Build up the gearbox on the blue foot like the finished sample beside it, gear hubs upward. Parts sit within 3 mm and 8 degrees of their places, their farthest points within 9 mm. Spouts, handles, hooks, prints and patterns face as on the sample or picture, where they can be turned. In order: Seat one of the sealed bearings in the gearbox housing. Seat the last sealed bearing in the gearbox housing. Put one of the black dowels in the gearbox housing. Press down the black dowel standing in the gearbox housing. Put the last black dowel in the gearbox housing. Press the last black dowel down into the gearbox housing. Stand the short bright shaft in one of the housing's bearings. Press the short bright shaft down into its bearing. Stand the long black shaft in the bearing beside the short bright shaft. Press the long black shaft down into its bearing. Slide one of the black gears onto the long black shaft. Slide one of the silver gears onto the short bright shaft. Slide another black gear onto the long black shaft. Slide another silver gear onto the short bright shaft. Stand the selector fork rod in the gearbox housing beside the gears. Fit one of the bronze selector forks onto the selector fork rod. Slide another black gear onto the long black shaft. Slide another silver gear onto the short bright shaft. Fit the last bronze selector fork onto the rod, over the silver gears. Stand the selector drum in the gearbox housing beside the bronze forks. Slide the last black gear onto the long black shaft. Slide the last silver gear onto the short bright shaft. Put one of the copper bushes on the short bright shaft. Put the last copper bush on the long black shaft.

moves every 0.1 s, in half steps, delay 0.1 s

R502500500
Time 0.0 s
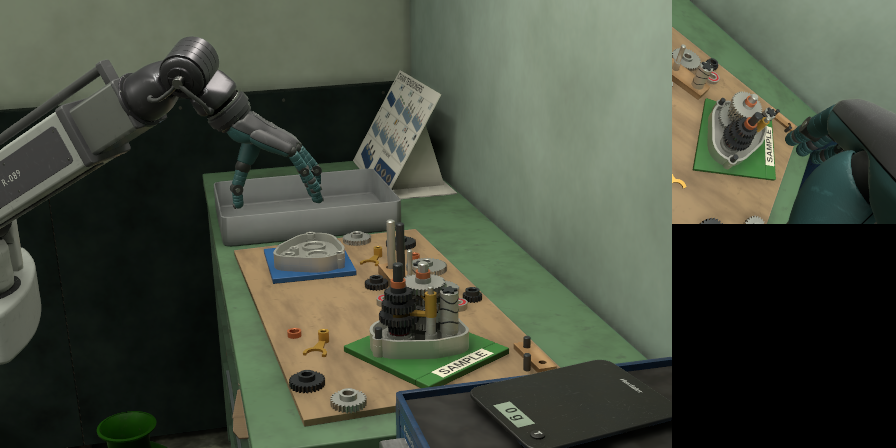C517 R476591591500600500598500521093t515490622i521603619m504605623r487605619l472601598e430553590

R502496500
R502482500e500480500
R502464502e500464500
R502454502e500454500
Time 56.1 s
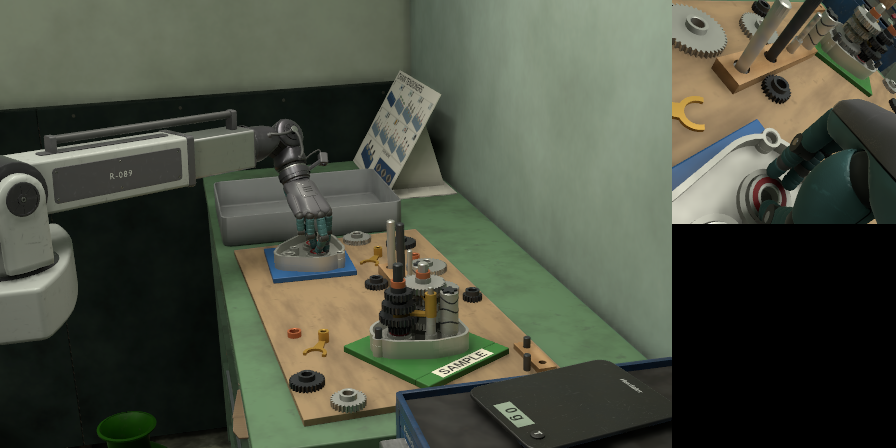C517 R485652709499600503550503413017t515532622i524564623m506563623r491531578l482532570e452600712

hold
R502502500
R502500500
hold
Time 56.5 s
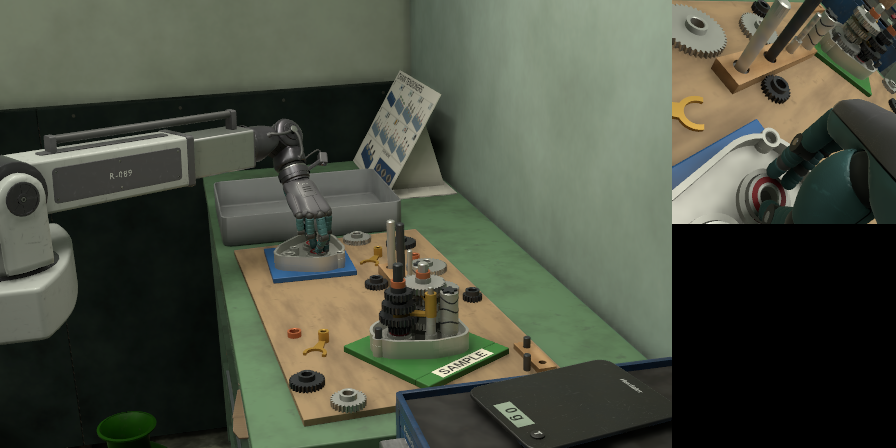C517 R485652709499600503550503413017t515532622i524564623m507564623r491531578l482532570e452600712

R502494498
R502484498500500502500
R500474498m499499500
R500472498
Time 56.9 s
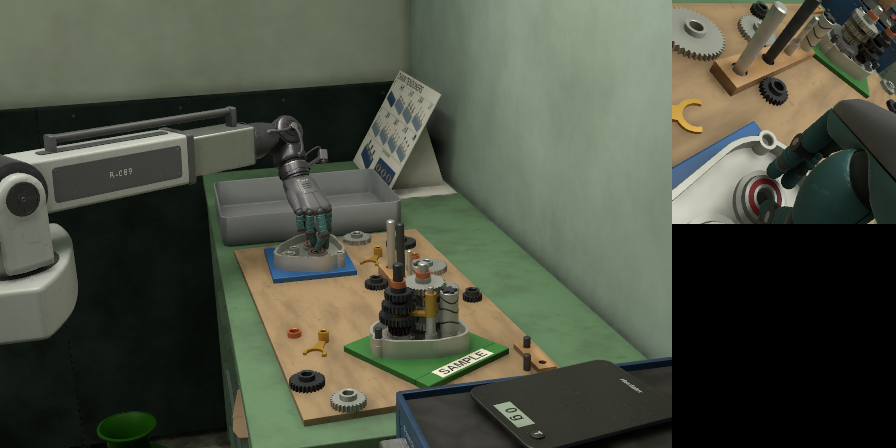C517 R485650709498600503550503413017t515532622i524564623m507564624r491531578l482532570e452599712

R502482498m499499499
Rm500500499
hold
hold
Rt500499500i500501500
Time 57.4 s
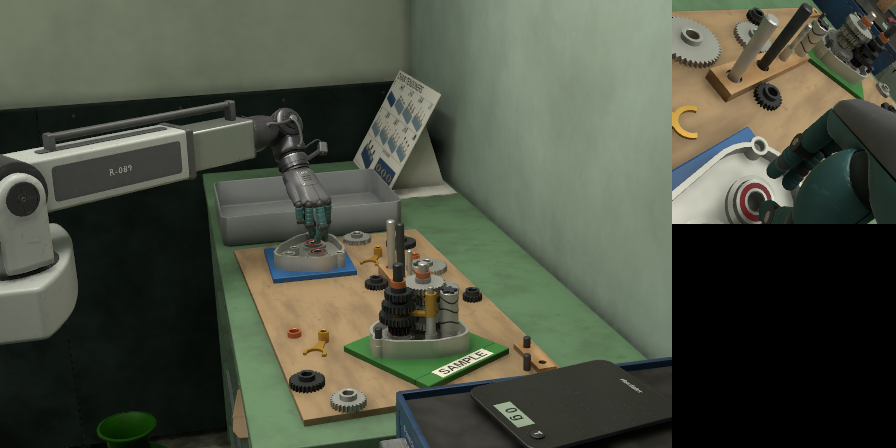C517 R485646709498600503550503413017t515531622i524564623m506564623r491531578l482532570e452595712

Rt500492502i499511501m499494497
Rt500478502i498524500m499485490
Rt500466501i496532498m499476474
Rt500466498i494525496m500482471
Rt500476497i495518495m501488476
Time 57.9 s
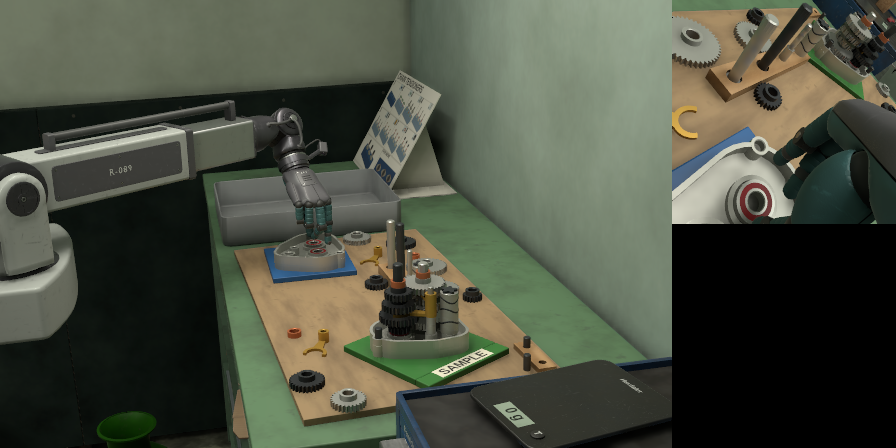C517 R485646709498600503550503413039t515513625i522585623m505549613r491531578l482532570e452595712

Rt500489498i495510497m501495487
Rm501497494
Ri499502499
R504490496t500503500i500496501l501500501
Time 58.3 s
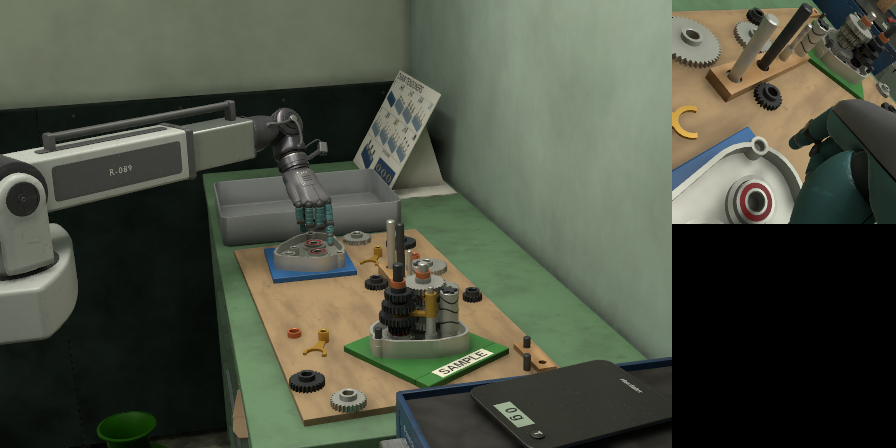C517 R485646709498600503550503413064t515490622i516603619m506537588r491531578l482532570e452595712

R507470491t500507499i500493502
R516458477502502500500t500510500i499490503
R531464456502504498500t500511500l500500501
R545474434502504498500t500511500i500494501
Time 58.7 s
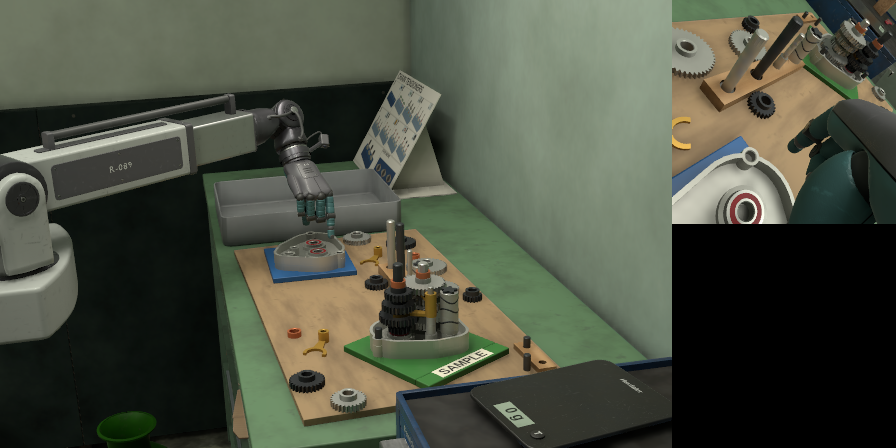C517 R487641707498600503549504413055t515496622i515597620m506537587r491531578l482532570e453591710

R552486422502506498500t500511500i500494501
R560490415502506496500t500510500i500492502
R562492415502506494500t500508500i500492501
R560492413502506496500t500506500i500491501
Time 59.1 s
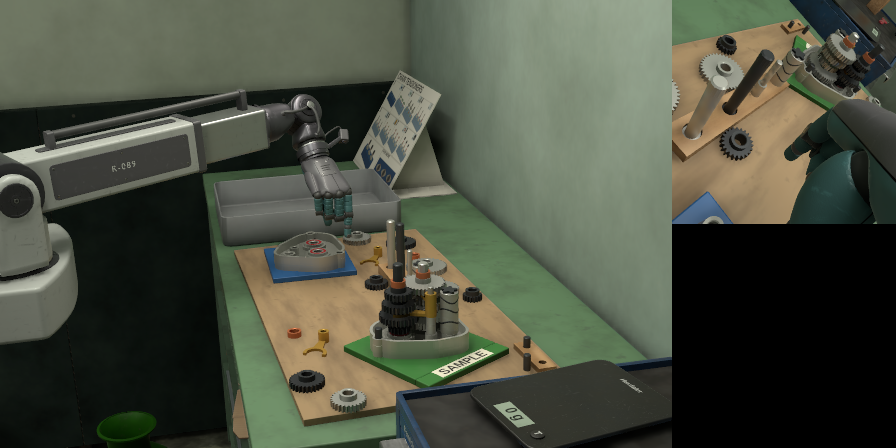C517 R498637691501600505546504411038t515509622i515589622m506536587r491531578l482532570e462587697

R560492411500506496500t500504500i500490501
R562490413500506494500t500504500i500489500
R562490413502508494500t500505500i500490500
R560492413502508496500t500506500i500495500
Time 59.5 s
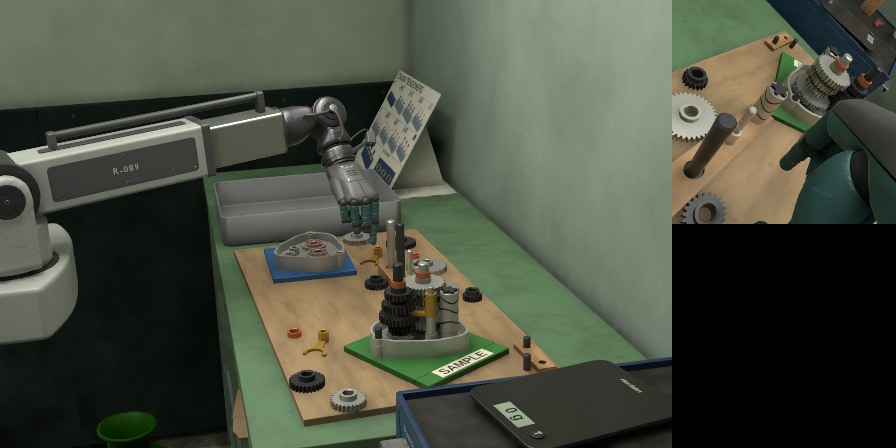C517 R511635673504600506542504409026t515516622i515577623m506536587r491531578l482532570e472586682

R560492413500506496500t500507500i500495500
R560492413500506496500t500507500
R560492413502506494500t500498499i500495499
R560492415502506494500t501504498i501491499m500499498r501500498l501500499
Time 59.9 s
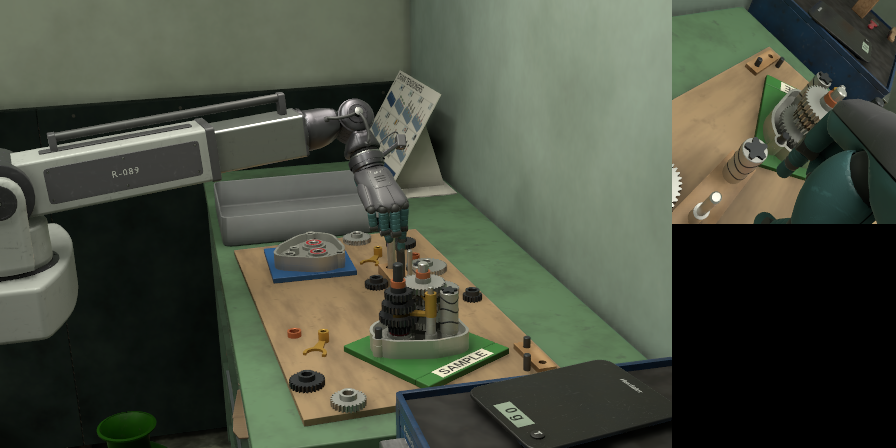C517 R524633654507600507537504407015t515523622i515570623m506536587r491531578l482532570e484584666

R562492413500506496500t500502500i499500500m500500499r501500500l501500501
R560492413500506496500t500504500i500499500r500500499
R560490413502506494500t501509499i501494499m500499498r500499497l501500499
R560490415502508494500t500501500i500503500m500500501r499500500l500501501
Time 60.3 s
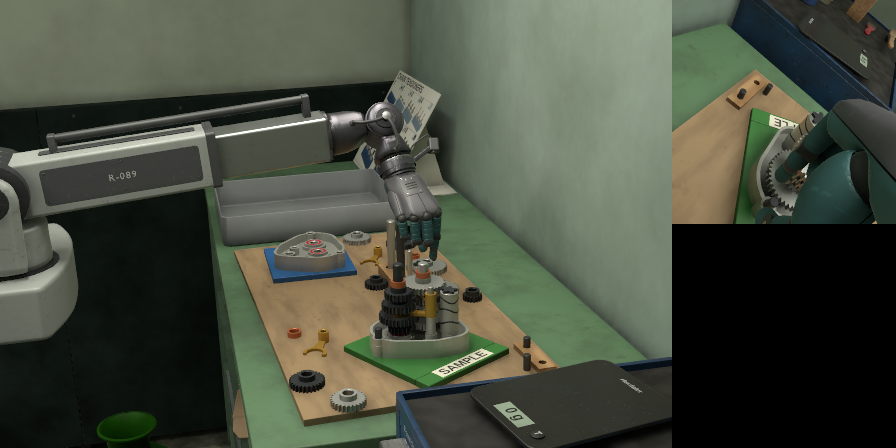C517 R537631635510599508533504406011t515525622i515566623m506536586r492531578l482532570e496583651

R560490415500508494500
R560492415500506496500
R560492413500506496500l500500501
R560494413500506494500r500500499
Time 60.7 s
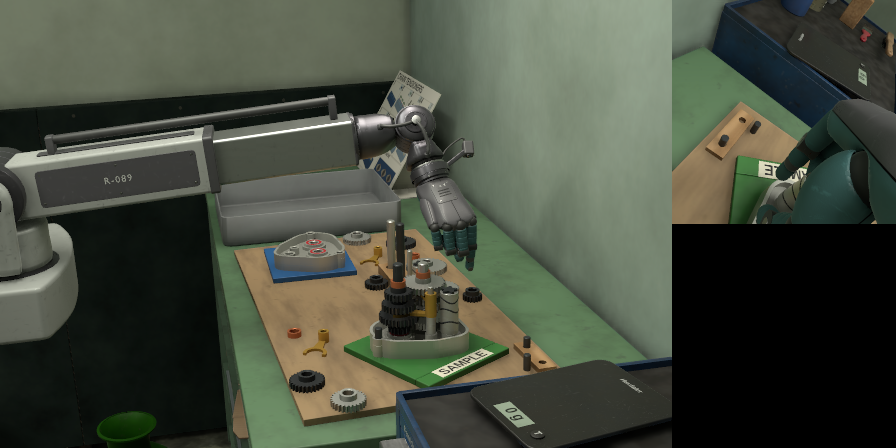C517 R550629617514599508529504404010t515527622i515568623m506536587r491531579l482532570e508581636

R560500415500506494500
R556518420502506496500
R553540426502506496500
R544562439500506496500
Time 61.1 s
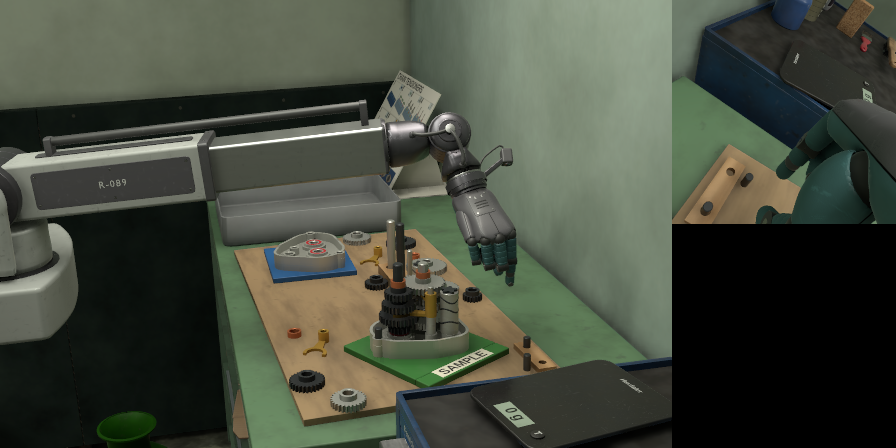C517 R563630598517598508524504403011t515527622i515569623m506536587r491531578l481532570e520582620

R531580456
R518582475
R507566489500502498500
R502544498
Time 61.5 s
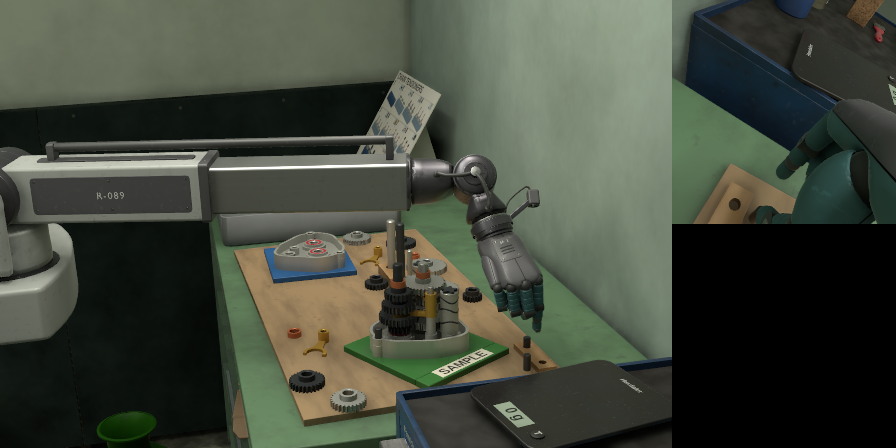C517 R571645588519598508522504403011t515527622i515569623m506536587r491531578l481532570e527596612

R500520500
hold
hold
hold
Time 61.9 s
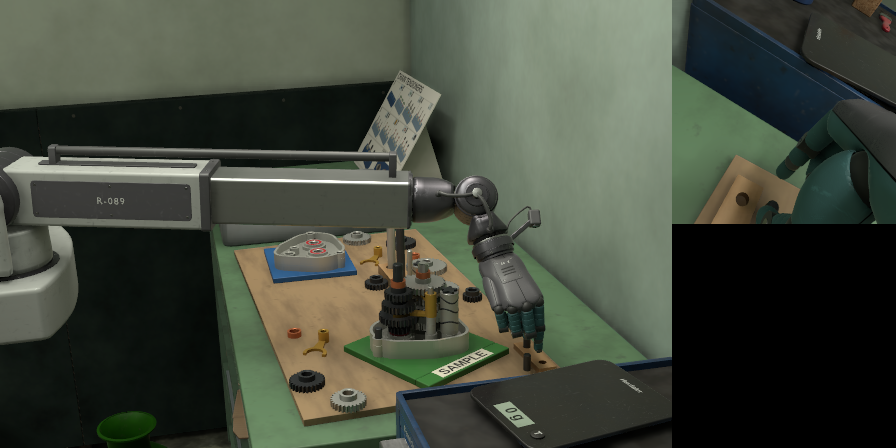C517 R571651588520598508521504402011t515527622i515569623m506536587r491531578l481532570e527601611

hold
R489484509500504504500
R475468518503510510500
R464454527505516516500
R458450531505518518500
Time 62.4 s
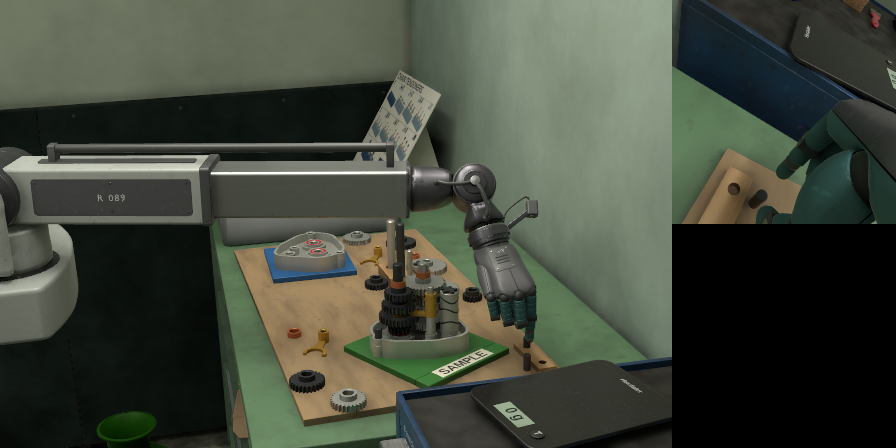C517 R567647590515598508516506401011t515527622i515569623m506536587r491531578l481532570e527597613

R464452529505516516500
R473466520505512514500
R485482511
R496494504502502504500
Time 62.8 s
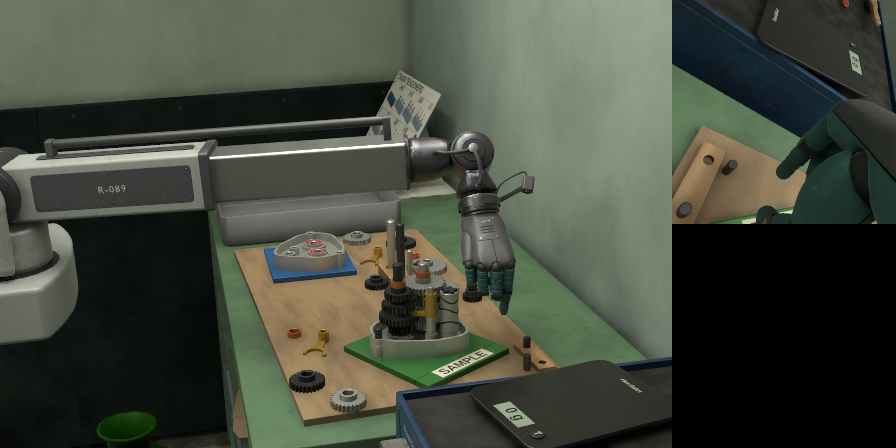C517 R559638596506599511505510401011t515527622i515569623m506536587r491531578l481532570e527587618

hold
R502500498
hold
hold
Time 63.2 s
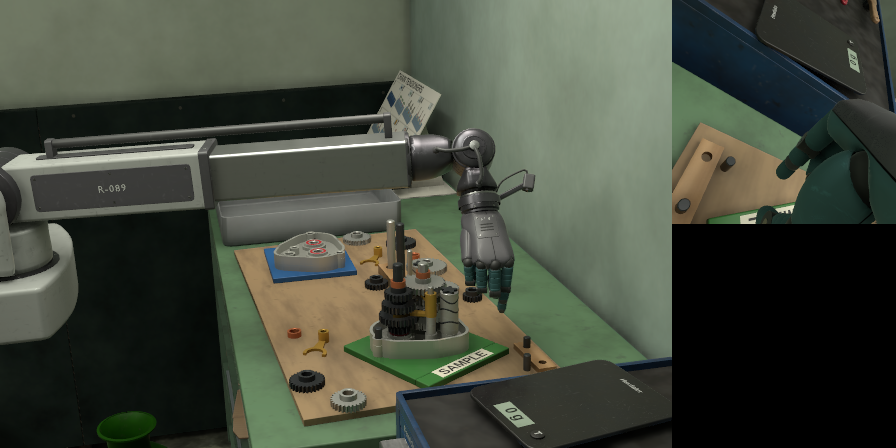C517 R559637596505599511504511401011t515527622i515569623m506536587r491531578l481532570e527586618

R509516491498496496500
R519530483495490490500
R522540478495488488500
R524544476495486486500
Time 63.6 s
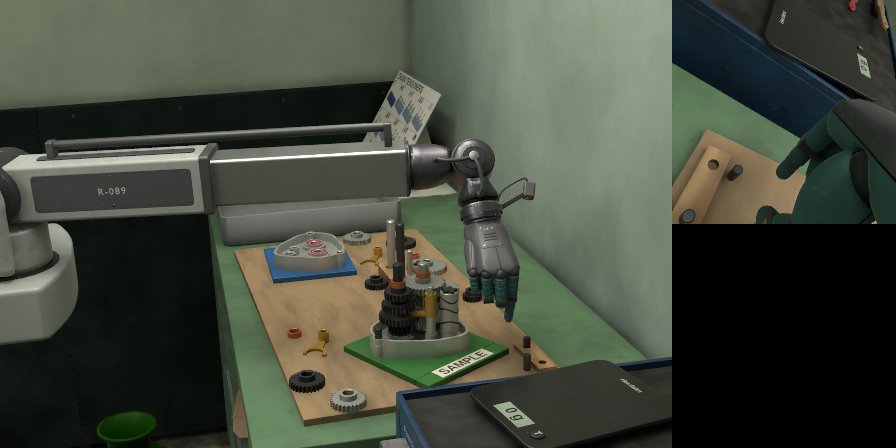C517 R562642593509599510509509401011t515527622i515569623m506536587r491531578l481532570e527589617

R526544476495486486500
R524544476495488486500
R519540481497490490500
R511538487500494494500
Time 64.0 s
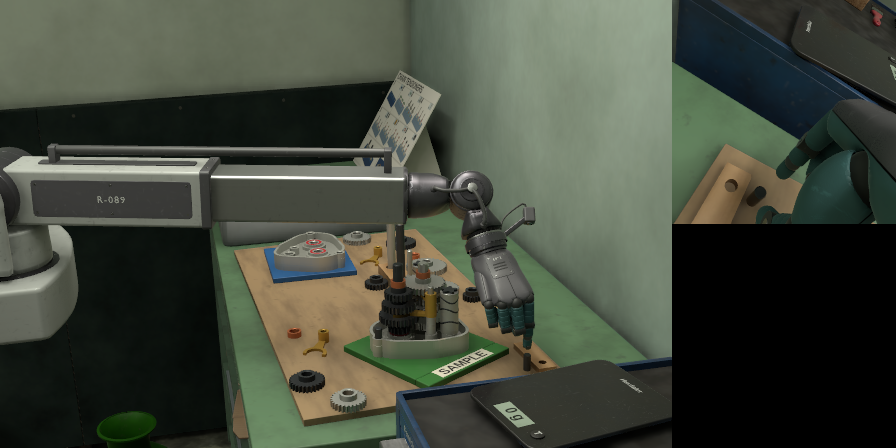C517 R568651588518598508519504402011t515527622i515569623m506536587r491531578l481532570e525600613

R506534496500498496500
R502530500
R500518500
hold
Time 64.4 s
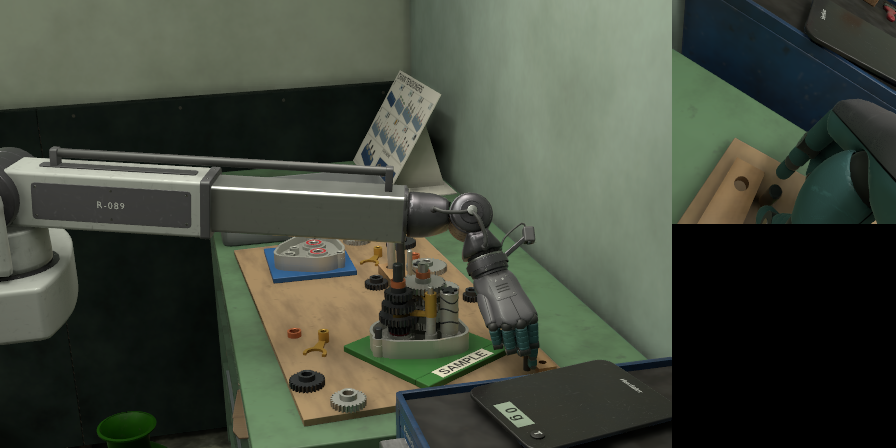C517 R569658587519598508521504402011t515527622i515569623m506536587r491531578l481532570e525607611

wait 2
Rt500503500i500499500
Rt500504500i500498500
Rt500504500
Rt500504500i500498500
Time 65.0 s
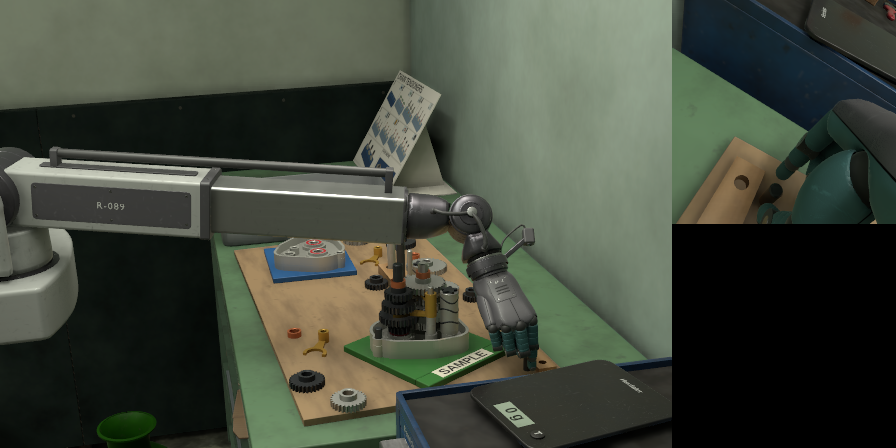C517 R569659587519598508521504402007t515529622i515567623m506536587r491531578l481532570e525607611

Rt500504500i500498500
Ri500497500
Rt499503500i500496499
Rt500503500i501496499
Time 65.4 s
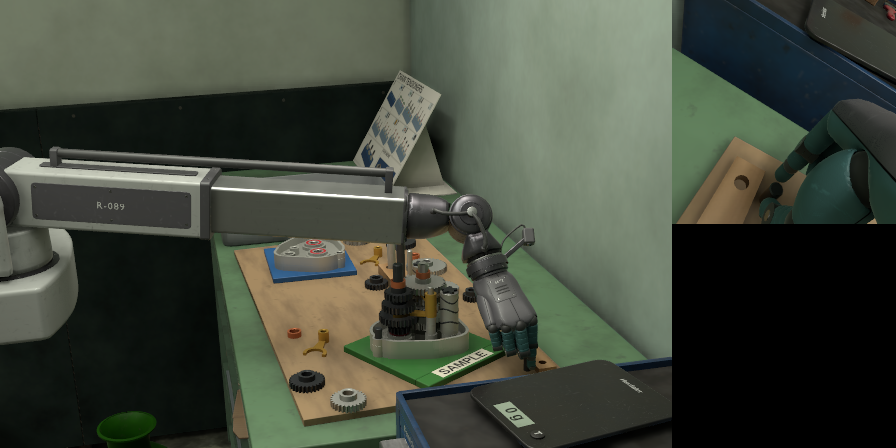C517 R569658587519598508521504402002t515533622i515565623m506536587r491531578l481532570e525607611

Rt500503500
Rt500503500i500502500
Rt500503500i499504501
Rt500504500i499504501
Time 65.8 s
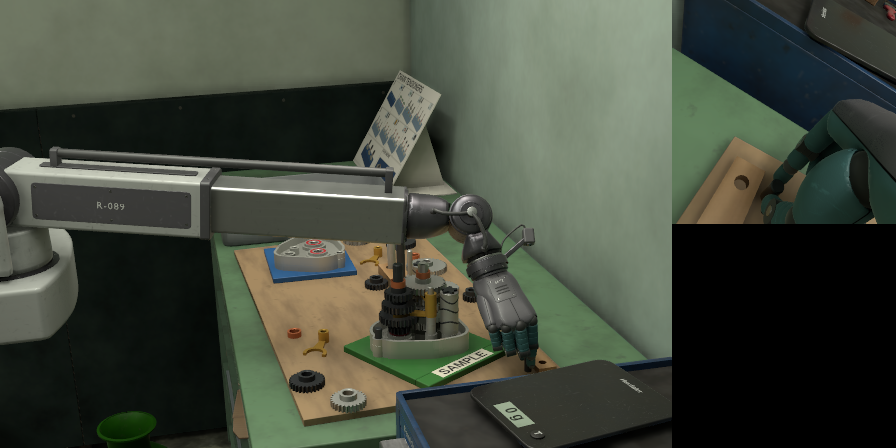C517 R569658587519598508521504402000t515536622i516563622m506536587r491531578l481532570e525607611

hold
Rt500504500i500498500
Rt500504500i501495499
hold
